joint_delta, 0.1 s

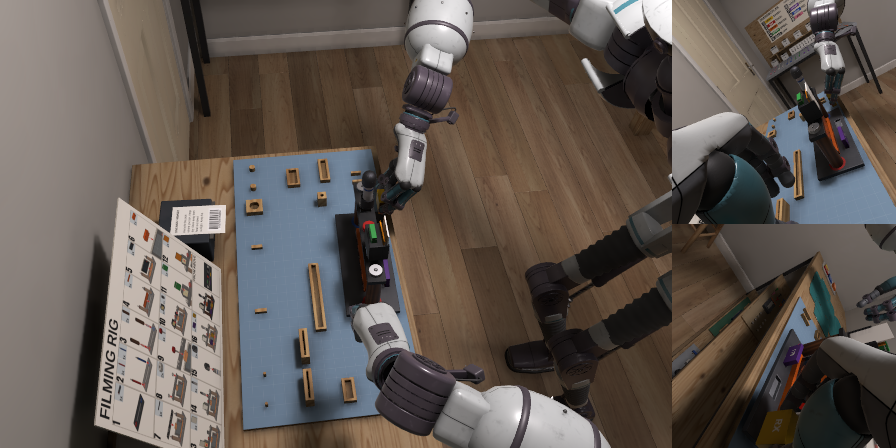R joints 123 64 -110 134 58 -34 -14, 592 -127 74, 50 -3 -87, 5 100 0, 20, tips 22 30 153, 23 85 154, 9 56 79. L joints 89 65 -51 101 116 -69 -49, 689 286 189, 5 -20 -98, -22 95 -21, 37, tips 21 -29 153, 34 -86 155, 9 -87 154. Torso joints 404. Base. Camera 828 759 1167, -9 -60 -79, -99 13 1

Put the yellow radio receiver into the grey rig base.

R465424533487431467593484t501512497i502487497m500500500 L500500501501501500500499t500500500i500500500 B500500500
